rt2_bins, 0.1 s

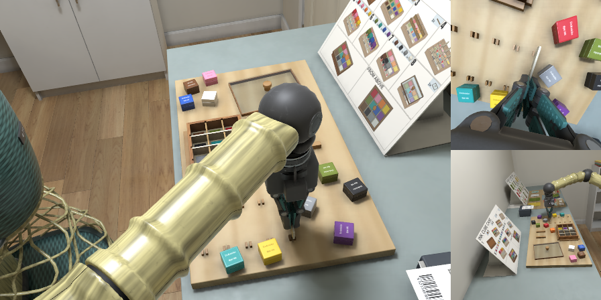R 684 -452 68, 0 0 -100, 98 -18 0, 2. Camera 499 -866 691, 15 69 -71, 95 -30 -10

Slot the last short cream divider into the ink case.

0 124 135 136 128 128 117 254
